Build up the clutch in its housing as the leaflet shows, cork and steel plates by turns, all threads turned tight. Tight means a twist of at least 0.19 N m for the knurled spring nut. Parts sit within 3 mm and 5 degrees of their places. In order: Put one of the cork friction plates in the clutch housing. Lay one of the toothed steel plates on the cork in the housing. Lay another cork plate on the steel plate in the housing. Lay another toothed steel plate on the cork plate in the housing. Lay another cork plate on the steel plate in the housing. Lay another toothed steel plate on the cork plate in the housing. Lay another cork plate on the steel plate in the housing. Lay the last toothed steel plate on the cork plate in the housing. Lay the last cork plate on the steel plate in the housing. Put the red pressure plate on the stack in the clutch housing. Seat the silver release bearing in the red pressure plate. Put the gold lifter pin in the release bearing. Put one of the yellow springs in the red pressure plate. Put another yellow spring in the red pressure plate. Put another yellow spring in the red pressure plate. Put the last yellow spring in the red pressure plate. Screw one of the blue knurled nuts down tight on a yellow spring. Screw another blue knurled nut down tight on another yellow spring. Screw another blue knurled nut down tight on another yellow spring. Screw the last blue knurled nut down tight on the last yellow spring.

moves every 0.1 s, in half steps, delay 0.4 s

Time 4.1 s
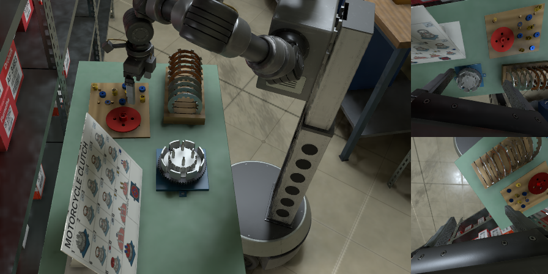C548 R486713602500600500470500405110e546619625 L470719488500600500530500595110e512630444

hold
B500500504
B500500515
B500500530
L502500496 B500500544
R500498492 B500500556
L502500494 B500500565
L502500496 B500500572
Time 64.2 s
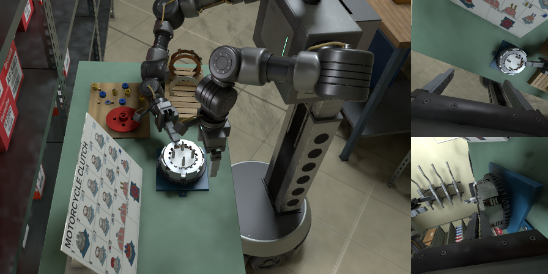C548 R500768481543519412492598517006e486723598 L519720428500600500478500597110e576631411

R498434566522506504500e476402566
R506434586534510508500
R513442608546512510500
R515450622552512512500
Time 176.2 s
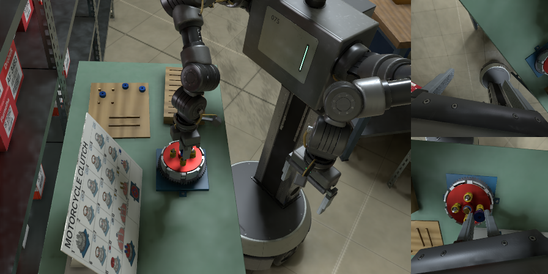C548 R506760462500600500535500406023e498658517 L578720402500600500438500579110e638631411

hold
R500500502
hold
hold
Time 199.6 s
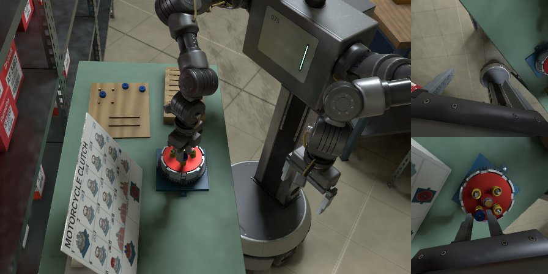C548 R505763462500600500550500587031e495664517 L578720402500600500438500579110e637630411

R500500500500376500500e500500500
R502500502500378500500e498504500
R500498500500378500500e498500502
R500500500500376500500e500500500
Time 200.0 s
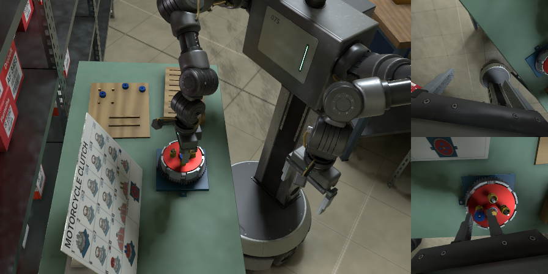C548 R505763462500600500455500589031e496661516 L578720402500600500438500579110e637631411

R500500500500376500500e498504500
R500500500500376500500e498502502
R500500500500376500500e502496500
R498500500500376500500e502496500
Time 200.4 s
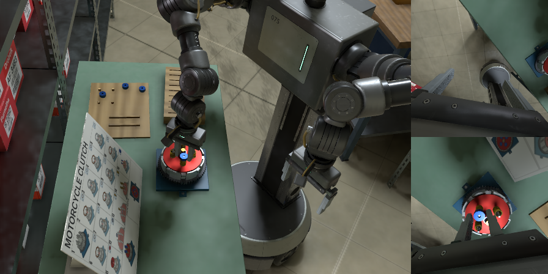C548 R505762462500600500406500533031e496662516 L578720402500600500438500579110e637631411

R500500502500378500500e496502502
R500500502500376500500e496504502
R500498500500376500500e502496500
R500500500500376500500
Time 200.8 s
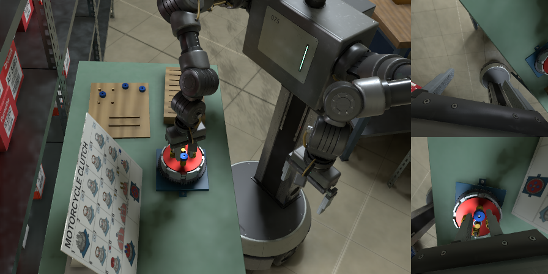C548 R505763462500600500421500439031e496662516 L578719402500600500438500579110e637630411

R500500500500376500500
R500500502500404500500
R500498500500450500500
hold
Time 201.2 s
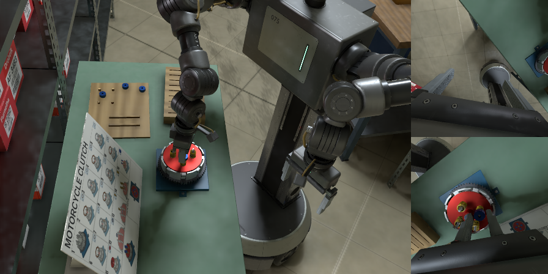C548 R505763462500600500498500400031e497661516 L578719402500600500438500579110e637630411

hold
hold
R500500500500548500480
R502500500500598500500
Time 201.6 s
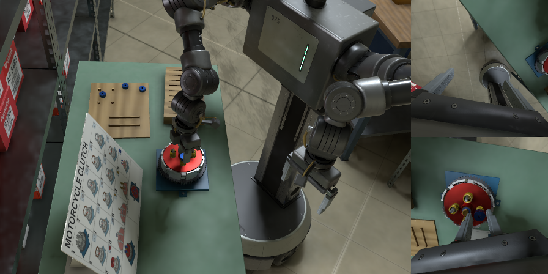C548 R506763462500600500541500409031e499658516 L578719402500600500438500579110e637630411

R500500502500620498500
R500500502500622500500
R500500500500624500500
R500500500500624500500
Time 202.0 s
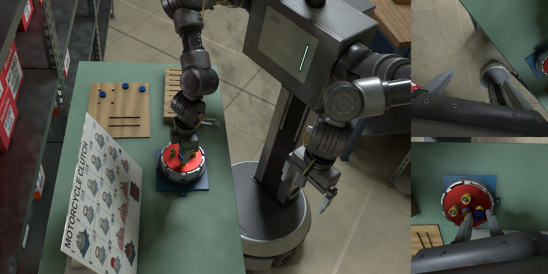C548 R506762462500600500509500400026e498660516 L578719402500600500438500579110e637630411

R500500500500624500500
R500500500500622500500
R500500500500622500500
R500500500500622500500e494514502
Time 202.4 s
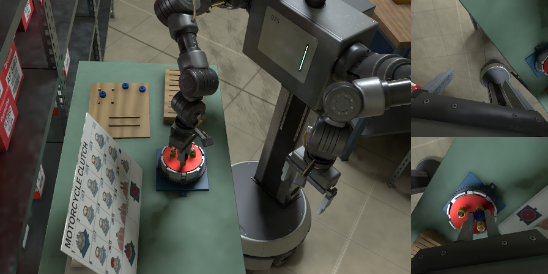C548 R506763462500600500437500422024e494665517 L578720402500600500438500579110e637630411

R500500500500622500500
R500500500500622500500e500500500
R500500500500622500500e502494500
R498500500500622500500e500494502
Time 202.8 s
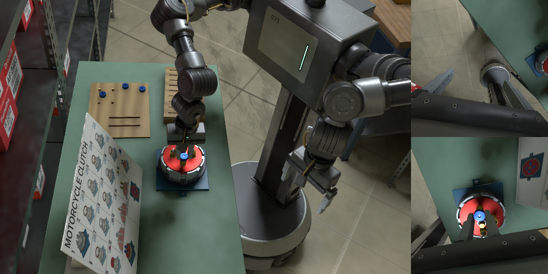C548 R506763462500600500400500498024e491672518 L578719402500600500438500579110e637630411

R498500500500622500500e500500500
R498500500500624500500e500500500
R498500500500624500500e500500500
R498500500500624500500e500500500
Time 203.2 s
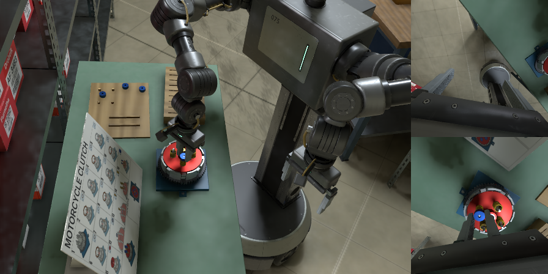C548 R506763462500600500443500582024e491672518 L578720402500600500438500579110e637631411

R498500500500622500500e500500500
R498500500502624500500e502496500
R498500500502624500500e500502500
R500500500500622500500e498506500
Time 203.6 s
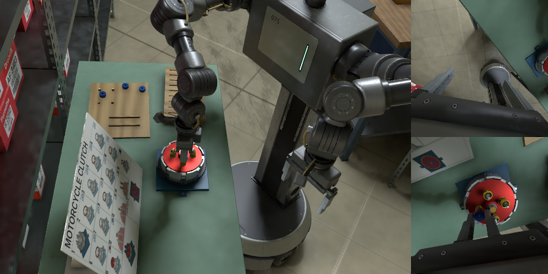C548 R506763462500600500527500596024e491672518 L578719402500600500438500579110e637631411

R500500500500624500500e498500502
R500500500500616500500
R500500498500576500500e498502502
R498500500500532500500
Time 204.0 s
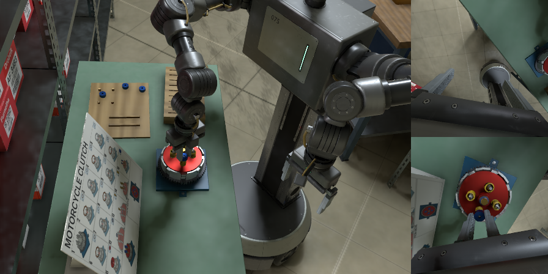C548 R505763462500600500586499551022e491672518 L578719402500600500438500579110e637631411

hold
hold
R500500502500550500500e500498500
R500500502500590500500
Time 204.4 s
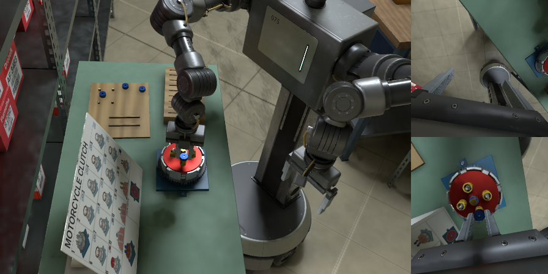C548 R506763462500600500599500488024e490673518 L578720402500600500438500579110e638631411

R500500500500574500500
R498500500500530500500
hold
hold
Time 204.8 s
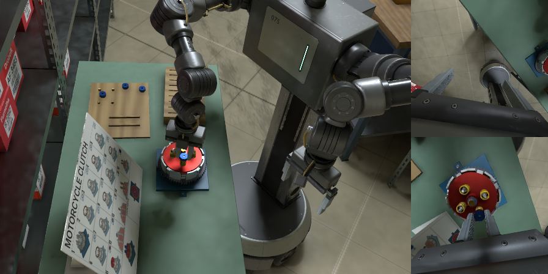C548 R506763462500600500594500466024e490673518 L578719402500600500438500579110e638631411

hold
R498500500500460500510e506484498
R498500500500418500508
R500500502500394500500
R502498500500394500500
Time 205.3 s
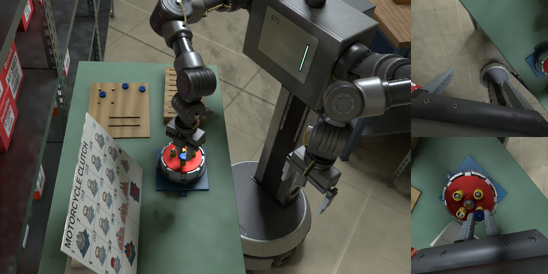C548 R506763462500600500585500447023e490674518 L578719402500600500438500579110e637630411

R502498500500394500500e516468496
R500498500498394500500
R500500502498394500500
R500500500500394500500
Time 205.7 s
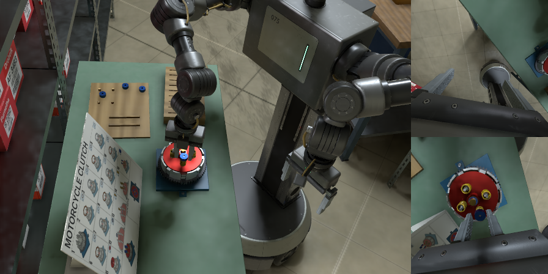C548 R505763462501600500600499500031e492670517 L578720402500600500438500579110e637630411

R500500500500394500500
R502500500500400500500e510488496
R502500500500436500500
R500500500500476500500
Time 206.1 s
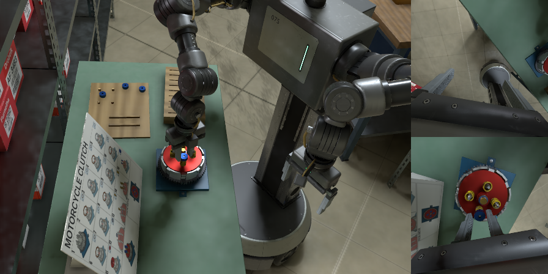C548 R505763462500600500579500561031e494665517 L578720402500600500438500579110e637630411

hold
hold
hold
R500498500500548500480
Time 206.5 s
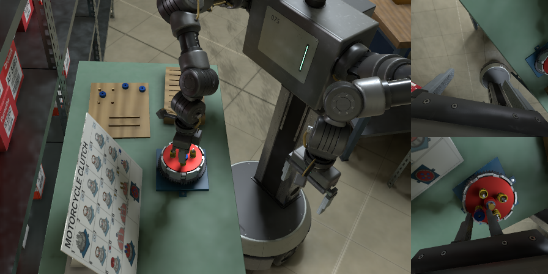C548 R506763462500600500526499597031e496662516 L578719402500600500438500579110e637630411

R500498500500590500500
R498500502500574500500
hold
hold
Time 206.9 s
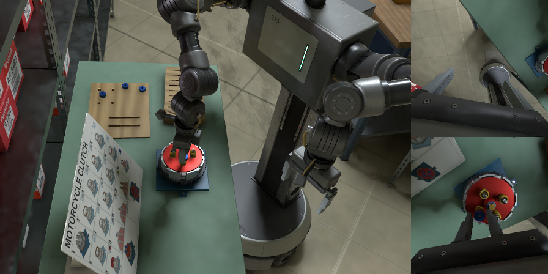C548 R505763462500600500527500596031e496662516 L578719402500600500438500579110e637630411

hold
hold
hold
R500500500500550502500
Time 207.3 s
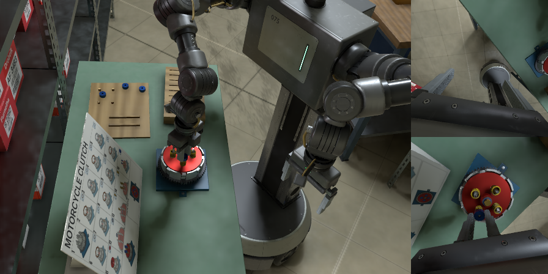C548 R506762462501600500563500578023e494666517 L578719402500600500438500579110e638630411

R500500500500592500500e490520502
R500502500500574500500
R500502500500530500500
hold
hold
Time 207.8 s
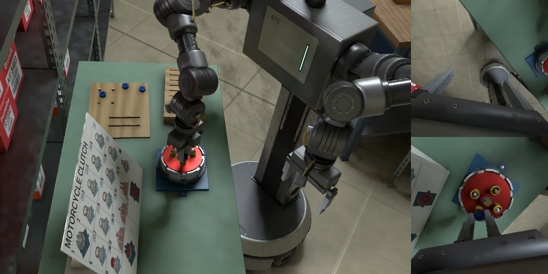C548 R505762462500600500571500571024e493666517 L578719402500600500438500579110e637630411

hold
R500500498500548500500
R500500500500588500500
R498500500500570500500
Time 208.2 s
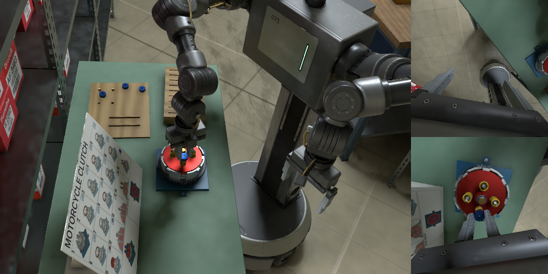C548 R505762462500600500590500543023e492668517 L578719402500600500438500579110e637630411

R500500500500532500500
hold
hold
hold
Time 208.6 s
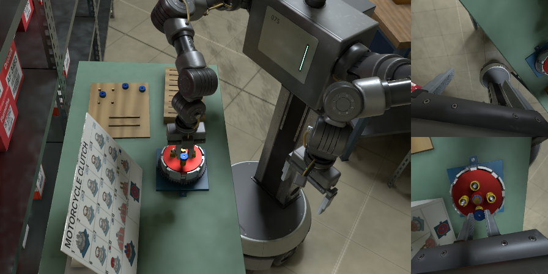C548 R506762462500600500600500505024e491672518 L578720402500600500438500579110e637630411

R500500500500550498500e496502504
R500500500500590498500e498502502
R498500500500574500500
hold
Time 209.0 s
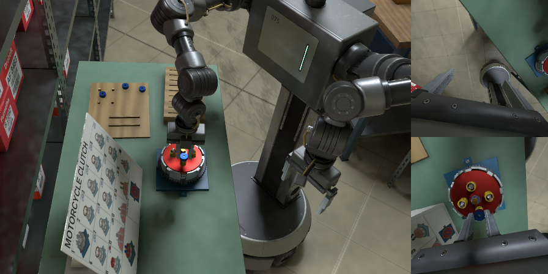C548 R506762462500600500600500501024e491672518 L578719402500600500438500579110e637630411

hold
R500500502
hold
hold
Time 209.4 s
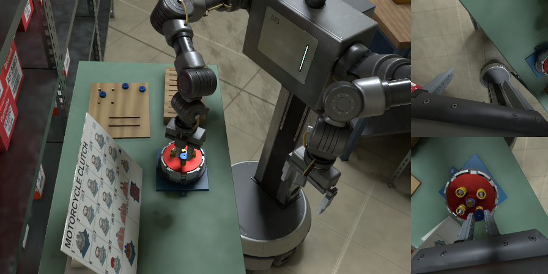C548 R506762462500600500591500458022e491673518 L578719402500600500438500579110e638631411

R500500502500536500500
R500500502500566500500e496512500
R500500500500554500500
R498500500500524500500
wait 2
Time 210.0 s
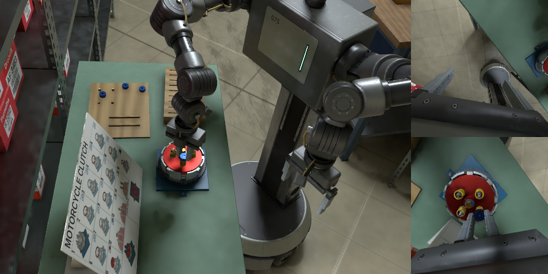C548 R506762462500600500583500445023e490673518 L578719402500600500438500579110e638631411

R500500500500460500510
R500500500500418500507
R500500502500396500500e510474498
R500500502500394500500
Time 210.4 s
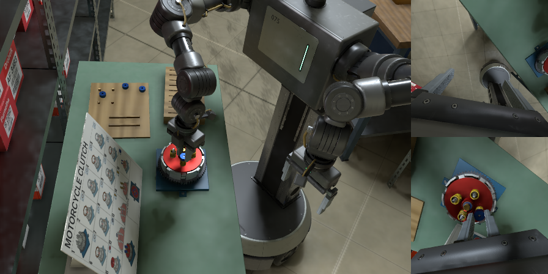C548 R506762462500600500573500432023e490674518 L578720402500600500438500579110e637630411

R500500500500394500500
R500500500500394500500e514472496
R500500500500394500500
R500498500498394500500
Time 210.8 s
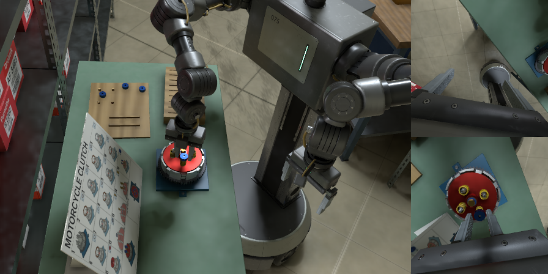C548 R505763462500600500598500481030e491672518 L578720402500600500438500579110e637631411

R500500500498396500500
R500498500500402500500
R500500502500436500500
R500500500500476500500
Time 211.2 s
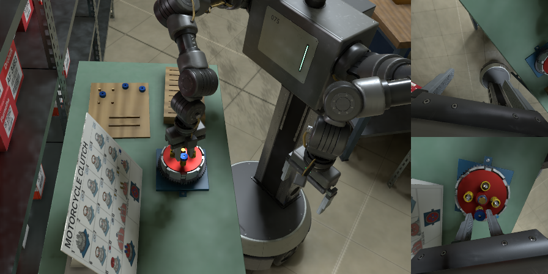C548 R505763462500600500584500555030e494666517 L578719402500600500438500579110e637630411

R500500500500496500500
hold
hold
R500500502500550500480
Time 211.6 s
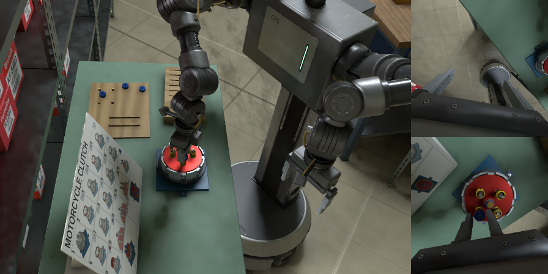C548 R505762462500600500542500591030e496662517 L578719402500600500438500579110e637630411

R500500502500590500500
R498500500500572500500
R498500500500530500500
R500500500
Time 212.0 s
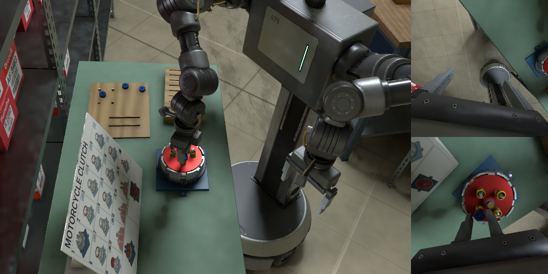C548 R505762462500600500544500590030e496662516 L578719402500600500438500579110e637631411

hold
hold
hold
hold
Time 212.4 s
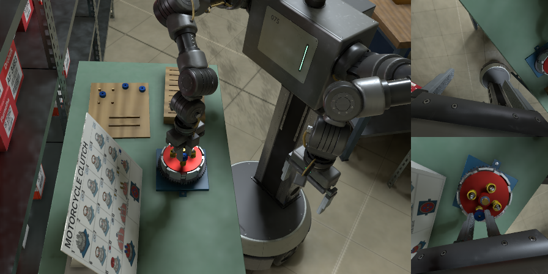C548 R505762462501600500576500565024e494666517 L578719402500600500438500579110e638630411

R500500500500548500500
R500500500500590500500e490520502
R500500500500574500500
R500500500500530500500
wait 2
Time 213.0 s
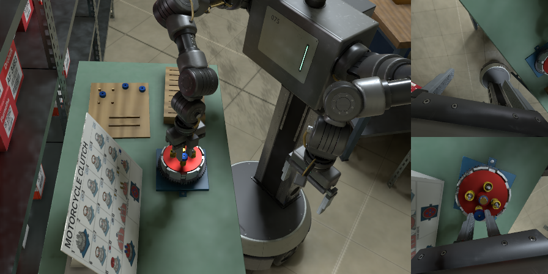C548 R506762462500600500588500547024e493667517 L578719402500600500438500579110e637631411

R500500500500502500510
hold
hold
hold
R500500502
